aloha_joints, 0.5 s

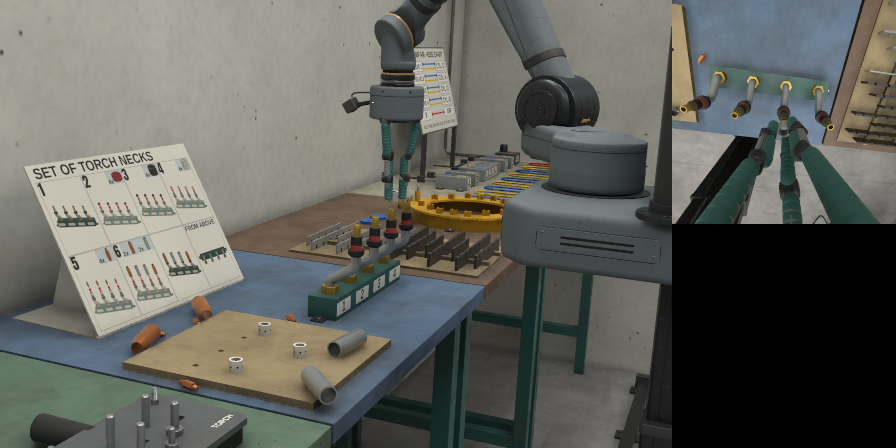R joints 56 -38 22 113 -15 53 98, 461 -232 191, -1 -1 -100, 77 -64 0, 18. Torso joints 887. Base. Camera -125 1324 475, 40 -89 -21, -91 -42 3
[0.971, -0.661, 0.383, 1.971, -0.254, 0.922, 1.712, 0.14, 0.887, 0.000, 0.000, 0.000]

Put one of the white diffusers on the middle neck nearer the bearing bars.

[0.975, -0.668, 0.452, 2.021, -0.213, 0.777, 1.759, 0.10, 0.887, 0.000, 0.000, 0.000]
